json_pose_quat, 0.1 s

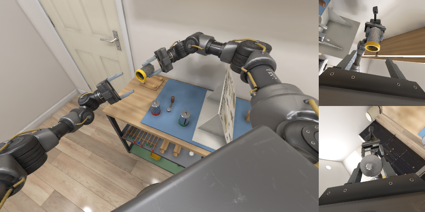R 612 -215 271, -6 97 -25, -43 -25 -87, 51. L 592 -95 247, -18 -92 35, 44 25 87, 85. Base. Camera 119 -34 628, 57 -28 -77, -45 -90 0
{"right": {"position": [0.612, -0.215, 0.271], "rotation": [0.591, -0.775, 0.158, 0.160], "gripper": 0.051}, "left": {"position": [0.592, -0.095, 0.247], "rotation": [0.788, 0.566, 0.057, -0.235], "gripper": 0.085}, "base": [0.000, 0.000, 0.000]}

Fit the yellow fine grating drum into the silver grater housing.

{"right": {"gripper": 0.042}, "left": {"position": [0.588, -0.114, 0.254]}}
